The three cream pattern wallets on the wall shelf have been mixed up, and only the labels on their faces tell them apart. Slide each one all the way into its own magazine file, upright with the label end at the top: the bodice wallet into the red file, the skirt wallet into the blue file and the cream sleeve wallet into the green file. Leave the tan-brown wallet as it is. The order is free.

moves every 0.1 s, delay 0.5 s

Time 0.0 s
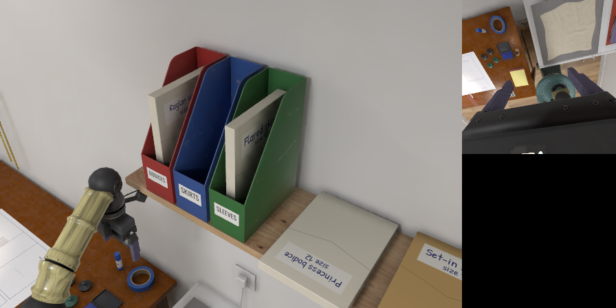C536 R422717441500600500580500440110e397696376

hold
R500499500
R500496500e500496500
R500492500e500492500
R500489500e500488499
R500486500e500485499
R500482500e499482500
R500479499e500480500
R499476500e501480501
R500474500e502481503
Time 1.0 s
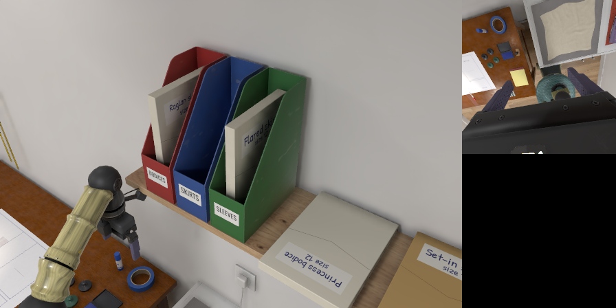C536 R423715441500600500580500440110e397694376

R500475500e501481503
R500479500e500480501
R500481500e499480499
R500480499e500479499
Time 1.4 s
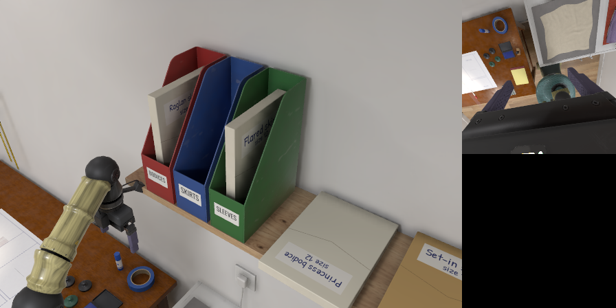C536 R422707441500600500580500440110e397686376

R500479500e500480500
R500479500e500480500
R500481500e500480499
R500481500e499480499
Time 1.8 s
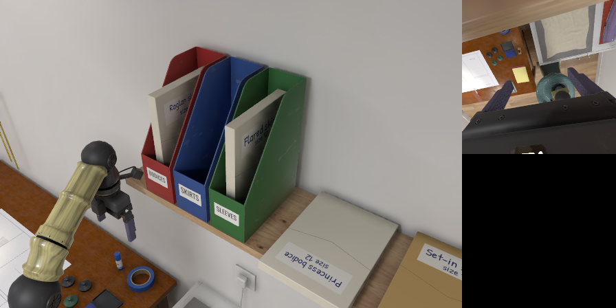C536 R422697441500600500580500440110e398678377

R500479500e500480500
R500480500e500480499
R500481499e500479499
R500479499e500480500
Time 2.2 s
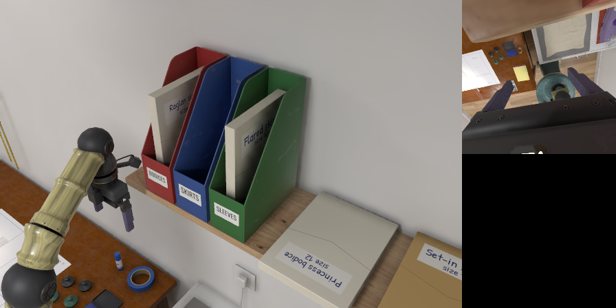C536 R423689441500600500580500440110e398668377

R500479500e500480501
R500480500e500480500
R500481500e500480499
R500479500e500480500
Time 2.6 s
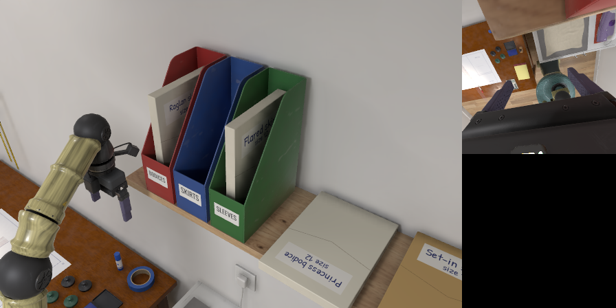C536 R423679441500600500580500440110e398659377

R500479500e500480500
R500479500e500480500
R500480500e499480500
R499480500e499479500
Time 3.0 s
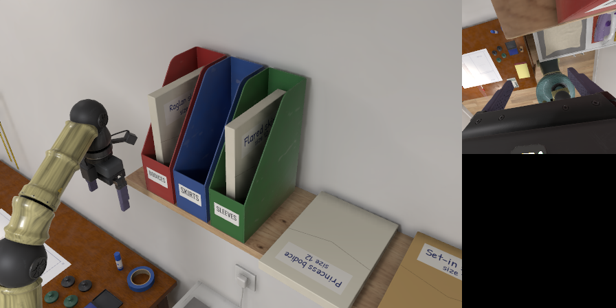C536 R423671441500600500580500440110e398651377

R499479500e500479499
R500479499e500479499
R501480499e500480499
R500480500e500480500
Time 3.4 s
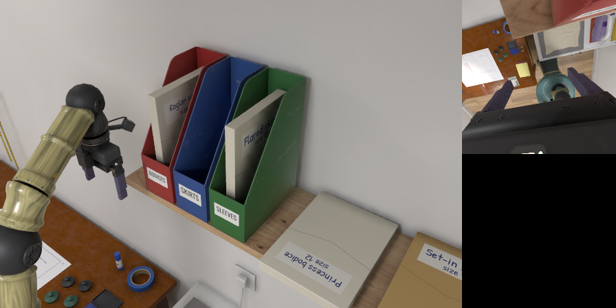C536 R423661441500600500580500440110e398641377

R500480500e500480500
R500480500e500480500
R500479500e500480500
R500479500e500479500
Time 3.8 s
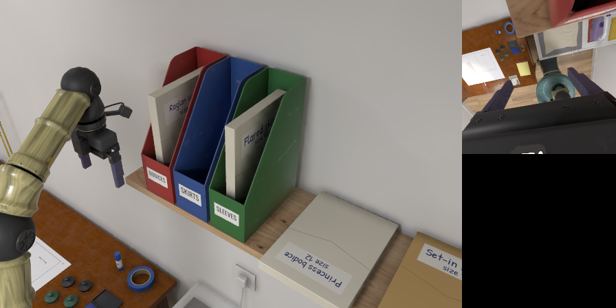C536 R422652441500600500580500440110e398632377

R500479500e500479499
R500481500e499479499
R500483499e498479497
R499486499e498480496
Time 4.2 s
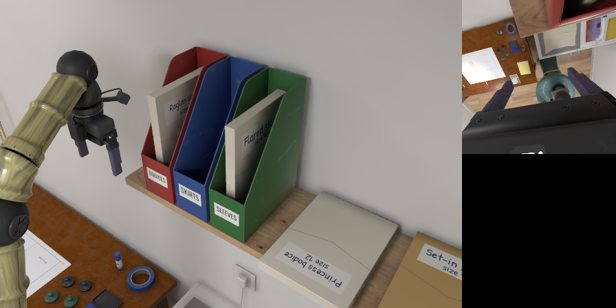C536 R423644441500600500580500440110e398623377

R500490499e499486498
R500493500e500493500
hold
hold
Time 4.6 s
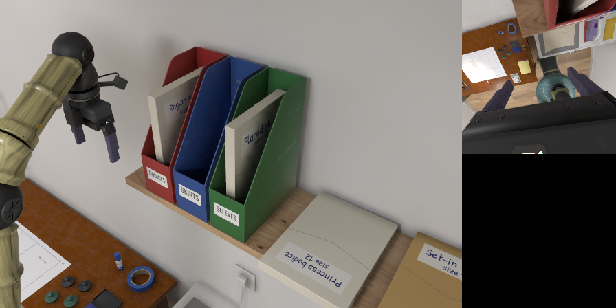C536 R423635441500600500580500440110e398614377

hold
hold
R510495497504500497500
R520490495508500494500
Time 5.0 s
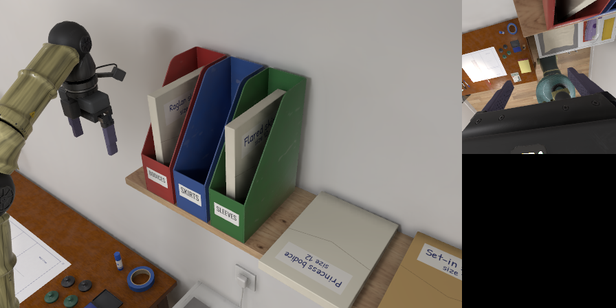C536 R422629441500600500580500440110e397608376

R529486492511500492500
R536483490514500489500
R539482491515500488500
R539481491515500488460
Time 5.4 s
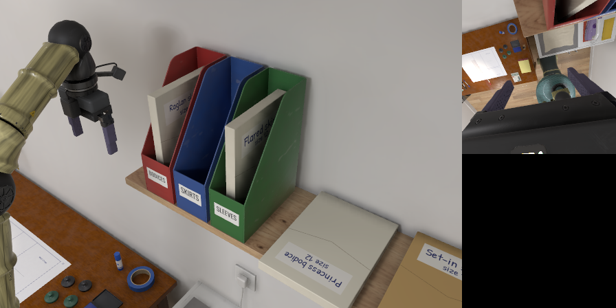C536 R423629441501600501580500440110e397608376

R539480491515500489460
R539480490515500489460
R539480490516500488500
R538480490516500488500
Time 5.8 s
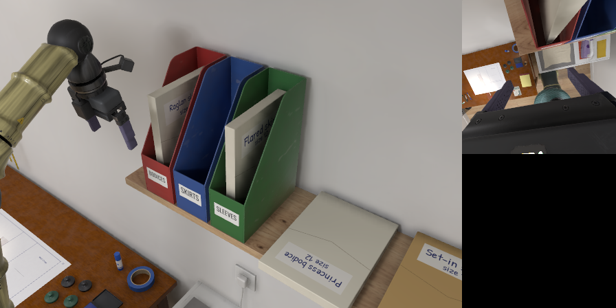C536 R435624438512598516580500440110e395606368

R537478490515500488460
R539478491515500488472
R539479491515500488500
R539480490515500489500
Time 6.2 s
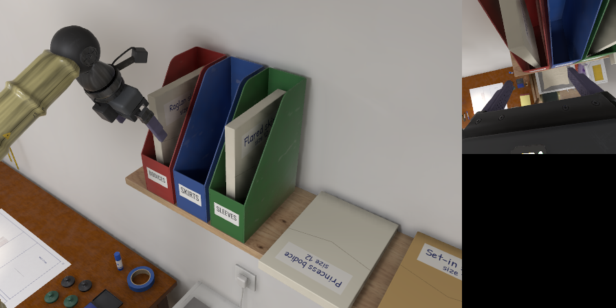C536 R455614433530587540580500440106e392605360

R538483489516500489500
R539486488516500488500
R539490488515500489500
R538494488515500490500
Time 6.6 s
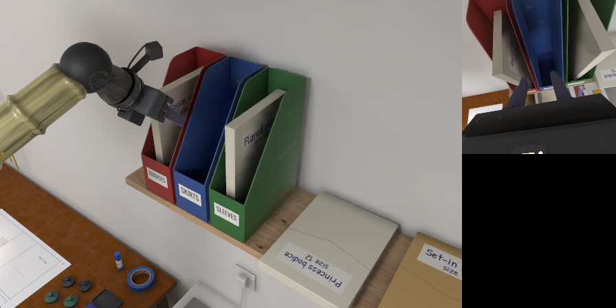C536 R472605429544568558580499440046e390604355

R530498490512500491500
R520500493508500494500
R509499496
R502499499501500499500
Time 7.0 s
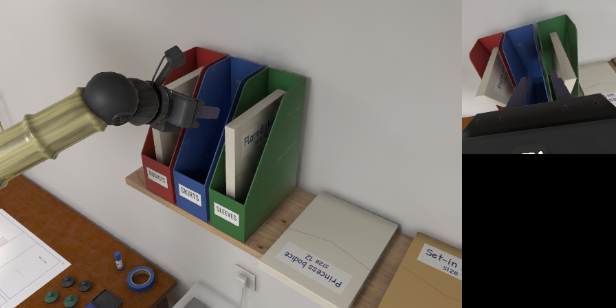C536 R487599424553548570580500440046e391604354

hold
R499500500
R500502500
R504511502500501500500
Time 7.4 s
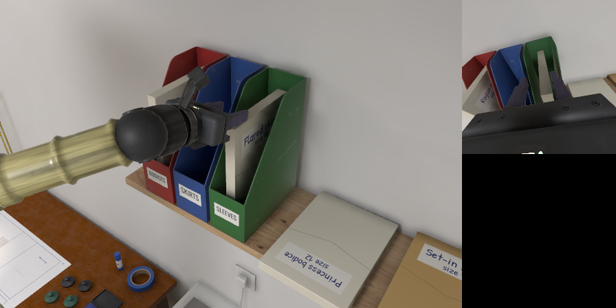C536 R501597419558528577580500440046e394604354

R508523504499502500500
R509533507
R508539509500500500500
R506539508
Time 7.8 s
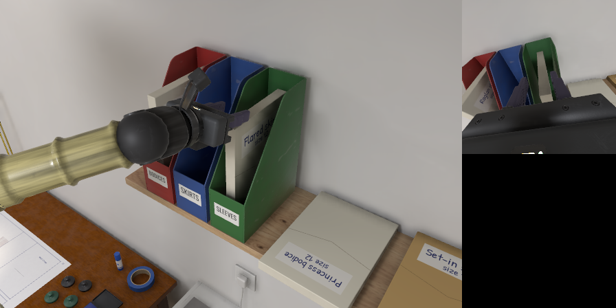C536 R501597419558527577580500440046e394604354

R504537505
R502535503
R502533502
R501527501500500500500
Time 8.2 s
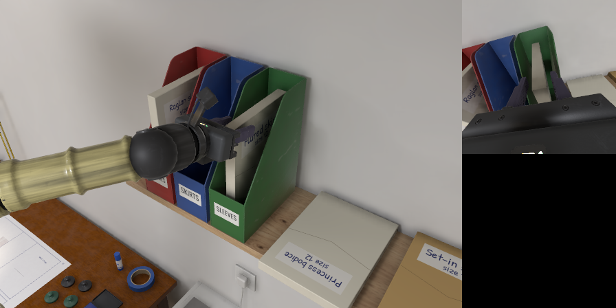C536 R504609421559528576579500439046e394604355

R501518500
R500508500
hold
R500500500
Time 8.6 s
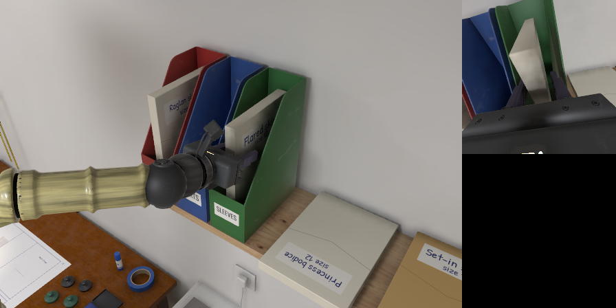C536 R506626424559528576579500439046e395605356

R500500500500500500460
R500500499500500500460
R500499499500500500460
R500499500500500500475
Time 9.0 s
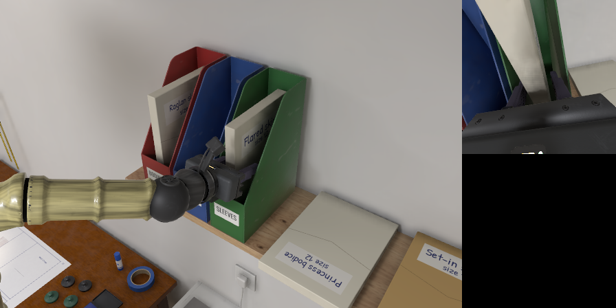C536 R506632424559528576579500439046e396605356

R500499500
hold
hold
hold
hold
